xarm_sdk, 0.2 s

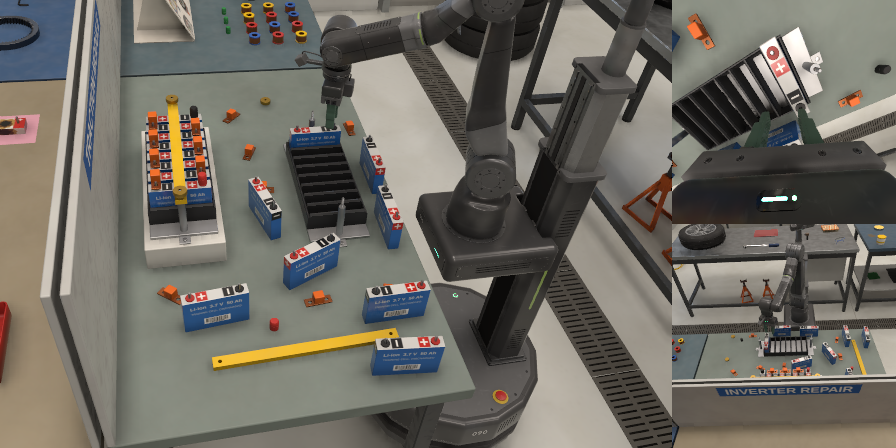R 408 -212 134, 1 0 -100, -38 -93 0, 40. Base. Camera 765 1121 1067, -21 -70 -68, -97 21 8
arm.set_servo_cartesian([407.6, -211.6, 133.9, -179.7, -0.3, -22.1])
arm.set_gripper_position(307)
base.move(0.0, 0.0, 0.0)

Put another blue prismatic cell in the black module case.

arm.set_servo_cartesian([377.1, -188.4, 138.6, -179.9, 0.2, -43.1])
base.move(0.0, 0.1, 0.0)
